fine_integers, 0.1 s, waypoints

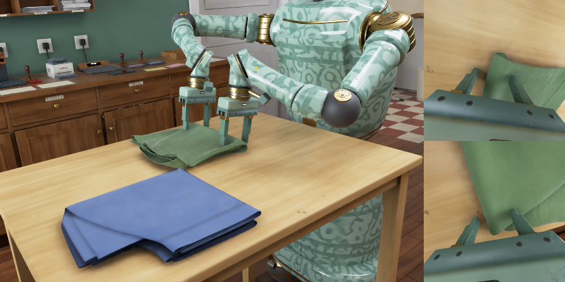R 505 -165 26, 15 2 -99, 99 1 15, 68. L 500 26 24, 15 -2 -99, 99 2 15, 68. Base. Camera 1154 877 406, -53 -78 -34, -82 57 -5
50526,-16536,2576,21366,21719,1855,6818,49959,2568,2357,21106,21546,1402,6837,0,0,0

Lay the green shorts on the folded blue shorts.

50526,-16536,2376,21371,21830,1898,6818,49959,2568,2157,21110,21550,1397,6837,5,-25,11
